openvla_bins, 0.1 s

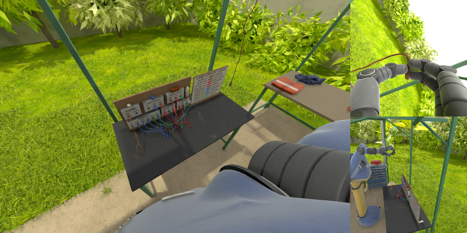R 424 -670 416, -68 -49 55, 35 -87 -35, 1, tips 0 -14 159, 15 8 160, -15 12 160. Base. Head -23 49. Camera 919, -1 -66 -76

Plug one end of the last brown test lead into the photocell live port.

128 128 128 128 128 128 0 128 128 128 128 128 128 128 128 128 128 128 128 128 128
